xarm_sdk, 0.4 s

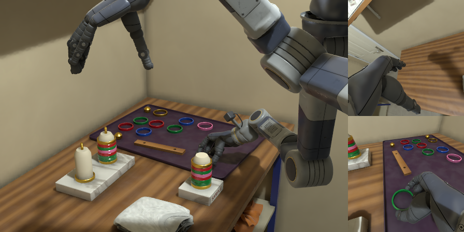R 310 -563 20, 56 26 -79, 43 -90 0, 37, tips 15 11 124, 15 81 125, 6 44 66, -10 41 59, -21 40 54. L 513 -39 508, 0 0 -100, -100 0 0, 96, tips 15 12 123, 21 -106 124, 4 -106 125, -13 -107 122, -28 -104 102. Base. Camera 418 681 721, -1 -92 -40, -100 1 -1
right.set_servo_cartesian([309.8, -563.3, 19.6, 179.8, -38.0, 25.6])
right.set_gripper_position(327)
right.move_thumb(14.9, 10.5, 124.2)
right.move_index(15.0, 81.0, 125.4)
right.move_middle(6.2, 43.9, 66.0)
right.move_ring(-9.8, 41.0, 59.2)
right.move_little(-21.4, 40.0, 53.5)
left.set_servo_cartesian([513.0, -38.7, 507.7, 179.9, 0.1, -90.0])
left.set_gripper_position(850)
left.move_thumb(15.1, 12.0, 123.1)
left.move_index(21.1, -105.7, 124.2)
left.move_middle(4.0, -106.2, 125.3)
left.move_ring(-12.5, -106.9, 121.5)
left.move_little(-28.1, -104.4, 102.2)
base.move(0.0, 0.0, 0.0)

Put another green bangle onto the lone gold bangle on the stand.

right.set_servo_cartesian([326.1, -552.9, 47.4, 179.7, -38.0, 25.6])
right.set_gripper_position(194)
right.move_thumb(15.9, 17.2, 124.3)
right.move_index(15.9, 74.2, 125.0)
right.move_middle(6.1, 43.9, 65.9)
right.move_ring(-10.6, 41.6, 58.5)
right.move_little(-21.3, 40.7, 52.9)
left.set_servo_cartesian([512.7, -38.5, 507.8, 179.9, 0.2, -90.0])
